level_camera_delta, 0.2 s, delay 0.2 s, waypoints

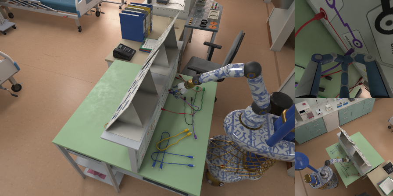R 201 1053 969, -55 80 24, -4 -31 95, 0, tips 0 -8 133, 6 3 130, -6 7 134. Base. Camera 1185, 0 75 66, 100 0 0

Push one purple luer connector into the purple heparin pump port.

R492499501t500510492i492495493m514489487 B500500500
